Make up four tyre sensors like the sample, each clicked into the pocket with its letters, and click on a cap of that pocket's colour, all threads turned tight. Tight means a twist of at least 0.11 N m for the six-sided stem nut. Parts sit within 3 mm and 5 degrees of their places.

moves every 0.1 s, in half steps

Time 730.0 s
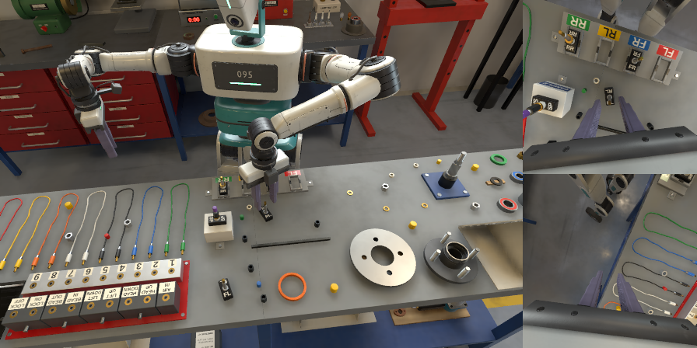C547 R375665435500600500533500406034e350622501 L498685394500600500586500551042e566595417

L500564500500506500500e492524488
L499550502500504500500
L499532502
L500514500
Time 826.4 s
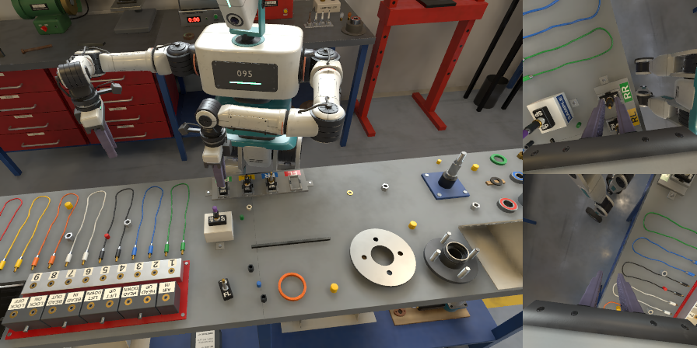C547 R375665435500600500533500406034e350623501 L462686419500600500496500600023e537620409

L501500498500394500500
L501500498500396500500
L500500500500396500500
L499500502500394500500
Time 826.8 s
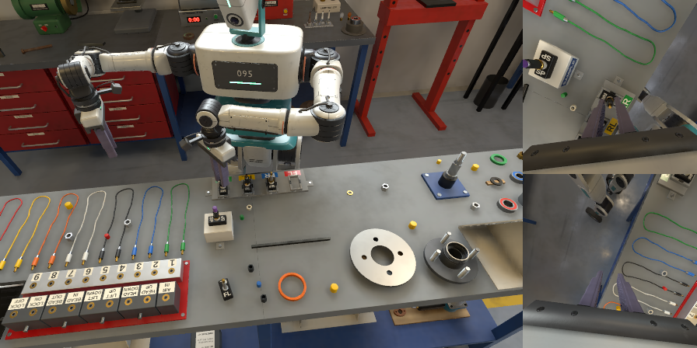C547 R375665435500600500533500406034e350623501 L463686418500600500426500567023e537620409

L500500500500394500500e499486502
L500500500498394499500
L500498500498394499500
L500498500500394500500
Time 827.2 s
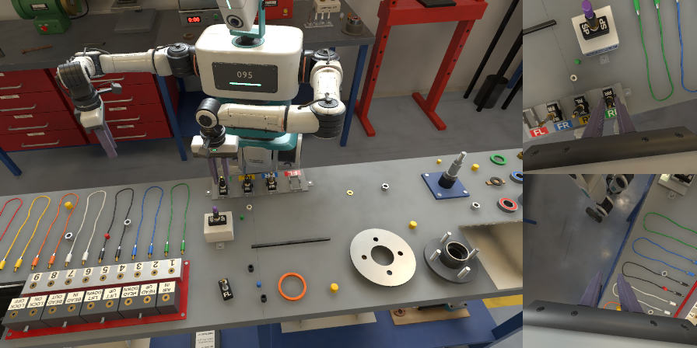C547 R375665435500600500533500406034e350624501 L463685418500600500400500493023e537617409

L500500500500394500500
L500502500500402500500
L500500500500440500500
L500500500500478500500
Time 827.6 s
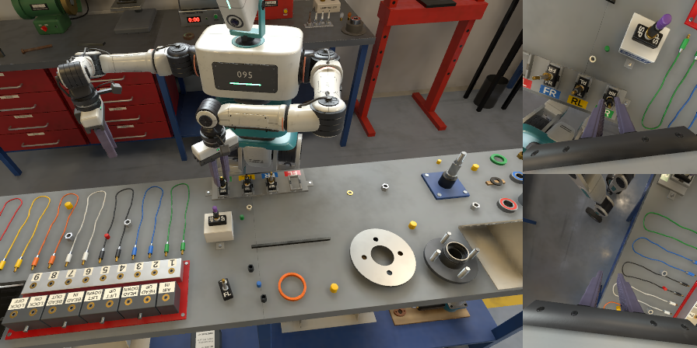C547 R375665435500600500533500406034e350624501 L463685418500600500420500440023e537616409

hold
L500500500500500500477
hold
hold
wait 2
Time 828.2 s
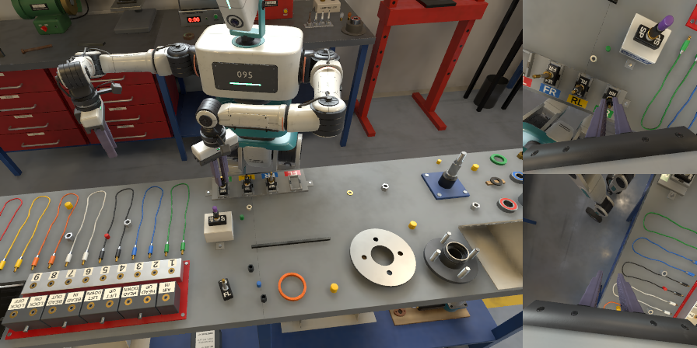C547 R375665435500600500533500406034e350624501 L463685419500600500421500439014e537616409

hold
L500500500500508500500
L500500500500546500500
L500502500500586500500
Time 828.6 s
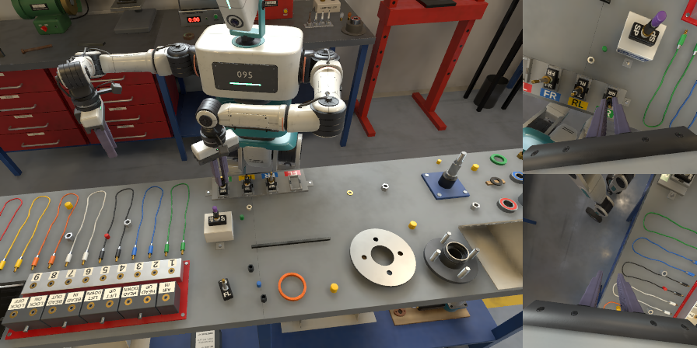C547 R375665435500600500533500406034e350624501 L463685419500600500412500452013e537616409

L500502500500602500500
L500500500500604500500
L500500500500606500500
L500502500500606500500
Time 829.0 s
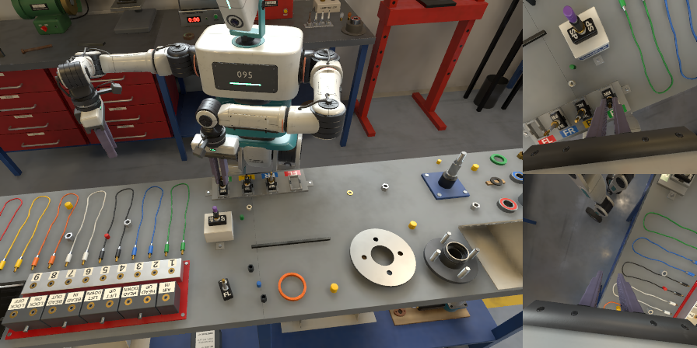C547 R375665435500600500533500406034e350624501 L463686419500600500404500528013e537618409

L500502500500606500500
L500502500500606500500
L500500500500606500500
L500500500502606501500
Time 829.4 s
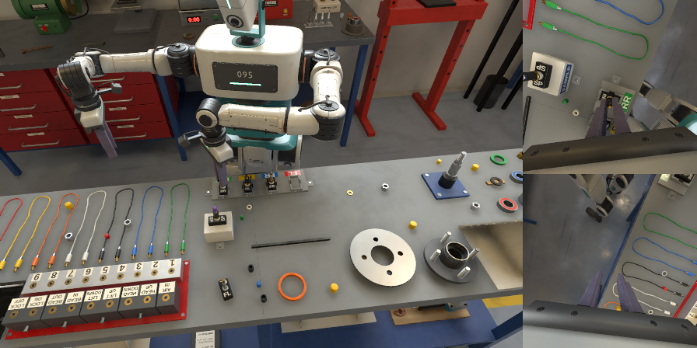C547 R376665435500600500533500406034e350624501 L463686418500600500445501584013e537619409

L500500500502606501500
L500500500500606500500
L499500502500606500500
L499500502500606500500
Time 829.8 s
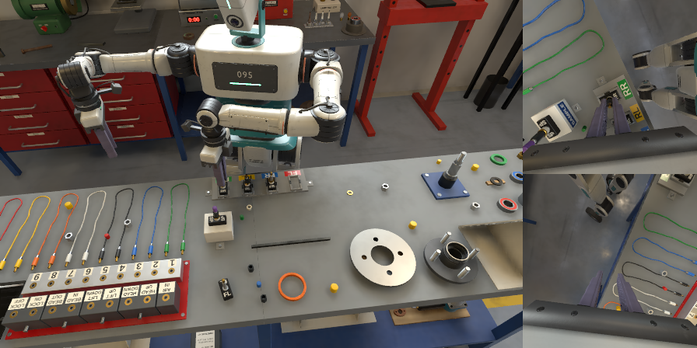C547 R375665435500600500533500406034e350624501 L463686418500600500522500597013e537620409

L499500502500606500500
L500500500500608500500
L500500500501608498500
L500500500501606498500
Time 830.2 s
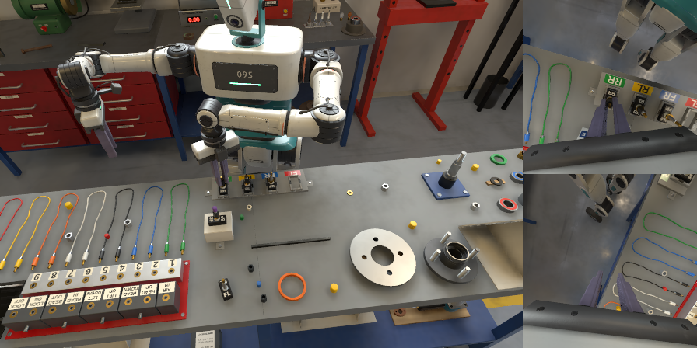C547 R375665435500600500533500406034e350624501 L463686418500600500586500551013e537621409

L499500502500606500500
L499500502500606500500
L500500500500606500500
L500500500500606500500
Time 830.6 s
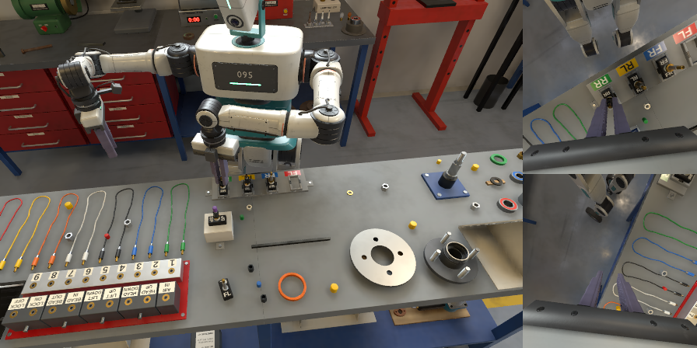C547 R375665435500600500533500406034e350624501 L463686418500600500593500463013e537622409

L500500500500606500500
L500502500500606500500
L500500500500606500500
L500500500500598500500
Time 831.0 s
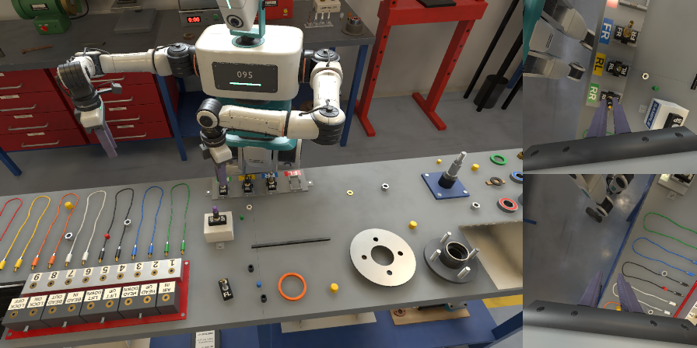C547 R375665435500600500533500406034e350624501 L463686418500600500538500407013e537622409

L500500500500560500500
L500500500500522500500
hold
hold
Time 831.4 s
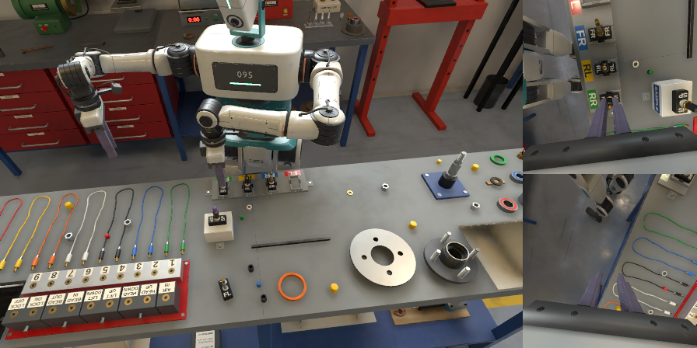C547 R375665435500600500533500406034e350624501 L463686418500600500511500401013e537623409

L500500500500500500510
hold
hold
hold
L500500500500492500500
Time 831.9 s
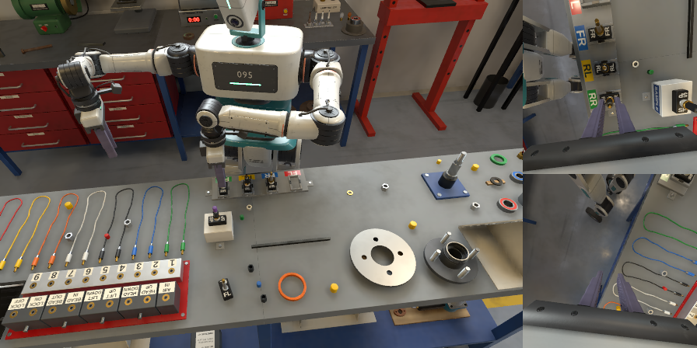C547 R375665435500600500533500406034e350624501 L463686418500600500512500401023e537623409

L500500500500454500500
L500500500500414500500
L500500500500398500500
L500500500500396500500
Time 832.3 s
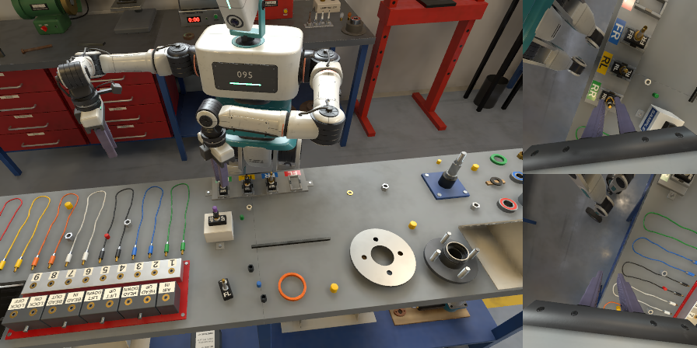C547 R375665435500600500533500406034e350624501 L463686418500600500568500427023e537622409

L500500500500394500500
L500500500500394500500
L500500500500394500500
L500500500500394500500
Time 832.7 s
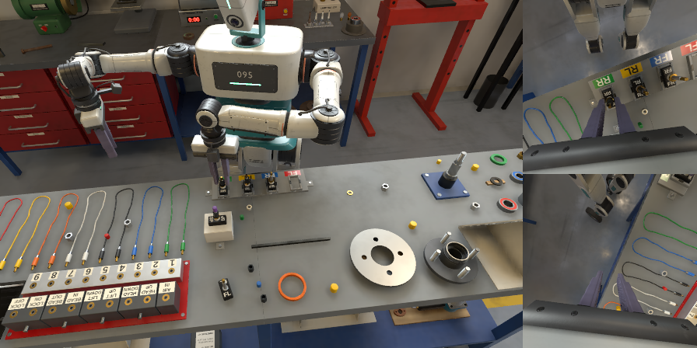C547 R375665435500600500533500406034e350624501 L463686418500600500599500488023e537622409

L500500500500394500500
L499500502500394500500
L499500502502394501500
L500500500500394500500
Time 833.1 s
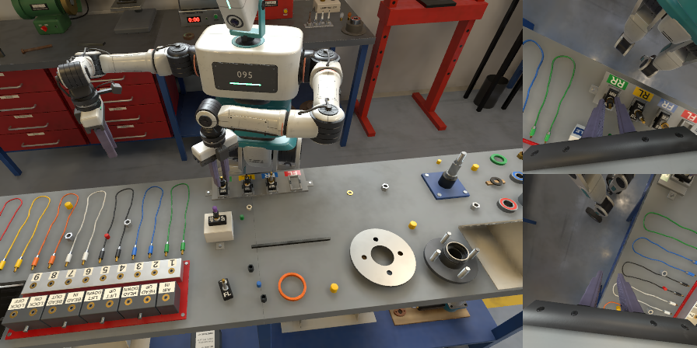C547 R375665435500600500533500406034e350624501 L463686419500600500570500571023e537621409

L501500498500394500500
L500500500500394500500
L500500500500394500500
L500500500500394500500
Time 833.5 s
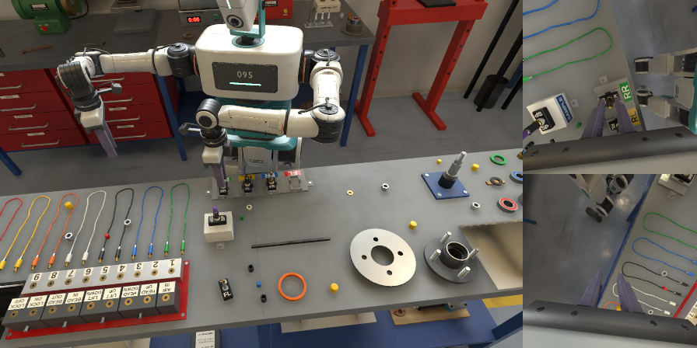C547 R375665435500600500533500406034e350624501 L463686418500600500497500600023e537621409

L500500500500394500500
L500500500498396499500e503490500
L500500500498396499500
L500500500499394502500
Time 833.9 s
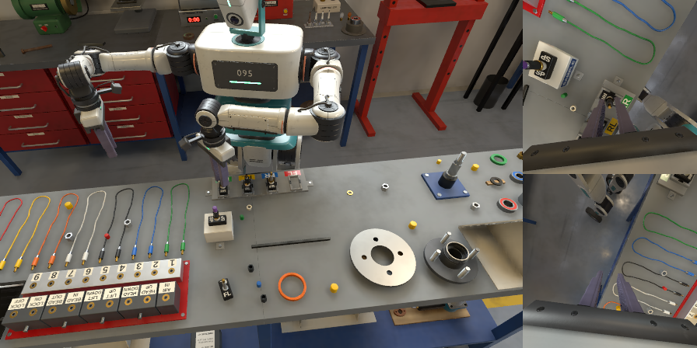C547 R375665435500600500533500406034e350623501 L463686419501600500434500575023e537619409

L500502500499394502500
L500500500500394500500
L500500500500394500500
L500500500500394500500
